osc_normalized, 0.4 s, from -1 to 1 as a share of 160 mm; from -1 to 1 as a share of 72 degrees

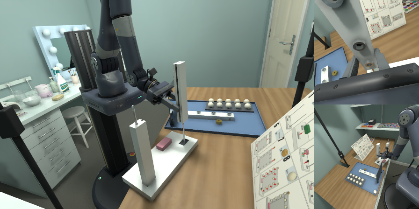R 510 13 186, 90 9 -42, 9 -100 0, 40. Base. Camera 843 -413 454, -66 62 -43, 72 68 -12

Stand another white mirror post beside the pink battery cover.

[0.002, 0.001, -0.302, 0.000, 0.000, 0.000, 1.00, 0.000, 0.000, 0.000]
